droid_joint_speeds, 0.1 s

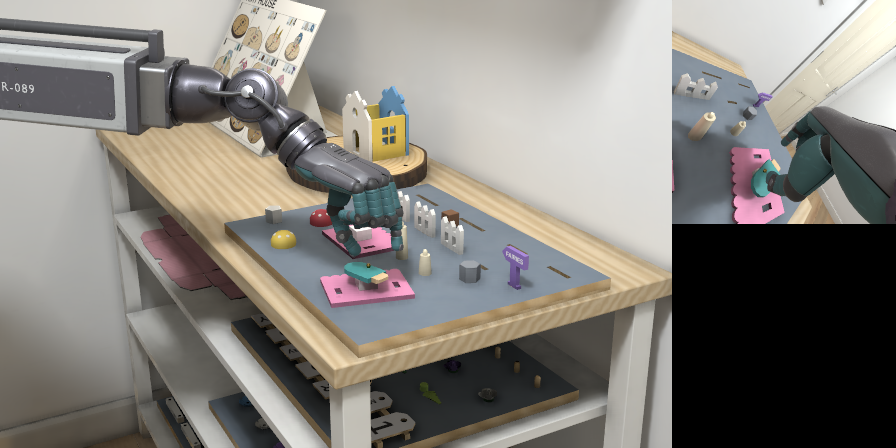R joints 39 86 17 -26 -38 27, 527 -441 79, 8 -26 -96, 58 -78 26, 23, tips 15 18 122, 16 76 123, 6 36 87, -9 31 78, -18 32 70. Torso joints 583. Base. Camera 16 -1348 505, 42 83 -36, 89 -46 -3

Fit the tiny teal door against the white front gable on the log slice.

[-0.18, -0.05, 0.003, -0.78, -0.25, 1.28, 0.75, 0.000, 0.000, 0.000, 0.000, 0.000, 0.000, 0.000, 0.000, 0.000, 0.000, 0.000, 0.000, 0.000, 0.000, 0.000, 0.000, 0.000, 0.000, 0.00]
